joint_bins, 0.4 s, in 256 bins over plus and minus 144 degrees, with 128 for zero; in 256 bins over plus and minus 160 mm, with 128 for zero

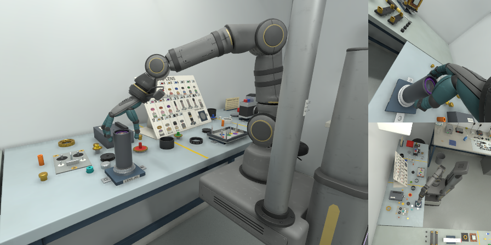R joints -6 2 49 111 9 33 -17, 289 378 121, 0 -1 -100, 41 91 -1, 59, tips 13 3 105, 20 75 106, 5 75 105. Torso joints 463. Base. Camera -226 589 314, 74 -62 -27, -64 -77 2

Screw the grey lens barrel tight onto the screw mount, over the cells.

129 146 132 112 126 150 94 186 128 128 128 128 128 128 128 128 128 128 128 128 128
